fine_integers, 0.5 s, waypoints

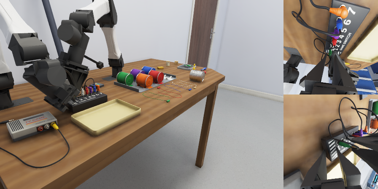R 280 -145 30, 2 61 -79, 1 79 61, 34. L 266 -99 77, -2 -42 -91, 100 -3 0, 24. Camera 878 -446 314, -59 72 -36, 77 64 3
28042,-14464,2989,273,29560,10141,3422,26620,-9894,7742,20180,19556,-4471,2358

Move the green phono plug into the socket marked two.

28047,-14489,2971,264,29546,10166,3096,26451,-11037,5873,20221,19602,-4483,2358
